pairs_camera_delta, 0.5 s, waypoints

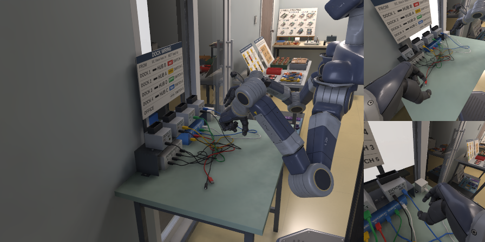R 238 -96 1606, -50 78 37, -2 -44 90, 15, tips 14 26 124, 15 68 125, 6 43 74, -10 40 66, -22 39 60. L 203 34 1046, 34 75 57, 64 27 -72, 15, tips 15 -26 124, 15 -68 126, 6 -43 74, -10 -40 66, -21 -39 59. Base. Camera 714, -6 -92 -38

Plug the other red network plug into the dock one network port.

R: position x=+41 y=+9 z=-21 rotation rx=-3.3 ry=-31.0 rz=-12.7 grip=-1 thumb thumb_x=+0 thumb_y=+0 thumb_z=+0 index index_x=+0 index_y=+0 index_z=+0 middle middle_x=+0 middle_y=+0 middle_z=+0 ring ring_x=+0 ring_y=+0 ring_z=-1 little little_x=+1 little_y=+0 little_z=-1 | L: position x=+0 y=+0 z=+0 grip=-1 thumb thumb_x=-1 thumb_y=+0 thumb_z=+0 index index_x=+0 index_y=+0 index_z=+0 middle middle_x=+0 middle_y=+0 middle_z=+0 ring ring_x=+0 ring_y=+0 ring_z=-1 little little_x=+0 little_y=+0 little_z=+0 | base forward=+0 left=+0 turn_left=+0.0
